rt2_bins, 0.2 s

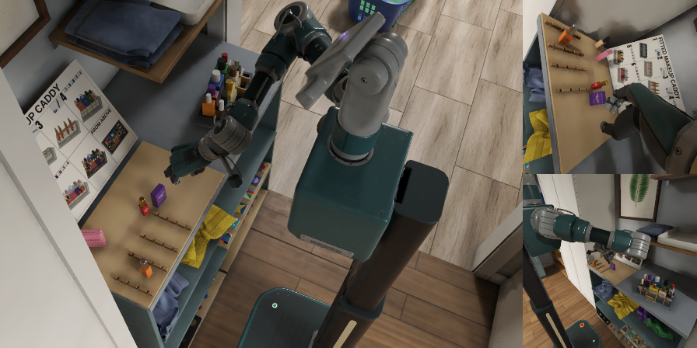R 428 -84 133, 21 -24 -95, 75 66 0, 24, tips 15 28 124, 24 67 125, 6 66 125, -10 40 66, -21 39 59. Base. Camera 42 571 1321, 15 -52 -84, -93 -36 6

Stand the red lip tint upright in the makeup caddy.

0 152 155 127 134 134 119 191 128 128 128 128 128 128 128 128 128 128 128 128 128 128 128 128 128 128
